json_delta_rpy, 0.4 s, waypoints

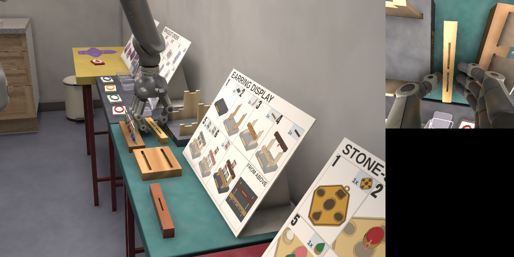R 614 235 831, 4 0 -100, -100 9 -4, 32, tips 0 -28 176, 30 26 178, 0 26 178, -30 26 178. Base. Camera 127 -923 1338, 45 81 -38, 88 -47 4

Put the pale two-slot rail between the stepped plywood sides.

{"arm": {"position": {"x": 0.1, "y": 0.1, "z": -0.7}, "rotation": {"roll": 0.0, "pitch": -0.1, "yaw": 0.0}, "grip": 0.15, "thumb": {"thumb_x": 0.0, "thumb_y": 5.0, "thumb_z": 0.0}, "index": {"index_x": 0.0, "index_y": -4.5, "index_z": 0.0}, "middle": {"middle_x": 0.0, "middle_y": -5.0, "middle_z": 0.0}, "ring": {"ring_x": 0.0, "ring_y": -4.0, "ring_z": 0.0}}}
